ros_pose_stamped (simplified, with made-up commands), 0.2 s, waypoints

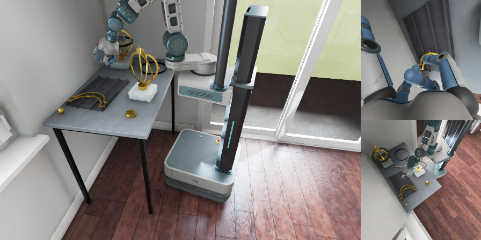R 572 210 963, 50 -5 -86, -44 84 -31, 84, tips 0 -126 136, 18 0 157, 0 -23 99, -18 0 157. Base. Camera -201 1130 1457, 26 -74 -62, -94 -34 2
pose: {position: {x: 0.5720, y: 0.2098, z: 0.9625}, orientation: {x: -0.265, y: 0.928, z: -0.095, w: 0.245}}
gripper: {position: 0.0838}
thumb: {thumb_x: 0.0000, thumb_y: -0.1263, thumb_z: 0.1357}
index: {index_x: 0.0180, index_y: 0.0000, index_z: 0.1573}
middle: {middle_x: 0.0000, middle_y: -0.0235, middle_z: 0.0986}
ring: {ring_x: -0.0179, ring_y: 0.0000, ring_z: 0.1572}
base: {forward: 0.0000, left: 0.0000, turn_left: 0.000}

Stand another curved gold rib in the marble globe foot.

pose: {position: {x: 0.5913, y: 0.2243, z: 0.9339}, orientation: {x: -0.424, y: 0.854, z: -0.145, w: 0.265}}
gripper: {position: 0.0831}
index: {index_x: 0.0186, index_y: 0.0000, index_z: 0.1565}
middle: {middle_x: 0.0000, middle_y: -0.0235, middle_z: 0.0991}
ring: {ring_x: -0.0181, ring_y: 0.0000, ring_z: 0.1577}
base: {forward: 0.0007, left: 0.0000, turn_left: -0.001}
